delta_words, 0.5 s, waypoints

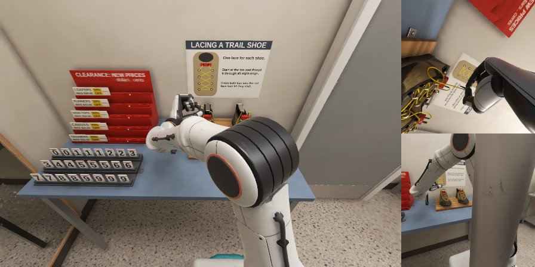R 7 386 683, 86 0 51, -51 -15 85, 0, tips 23 58 155, 27 75 157, 9 64 89, -14 61 79, -31 59 73. Base. Camera 587, 0 63 78, 100 0 0

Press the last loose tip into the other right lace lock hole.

R right 17 down 31 away 30 tipaway 1 tipright 2t504519488i504481488m500500500r500500500l501500500 B500500500
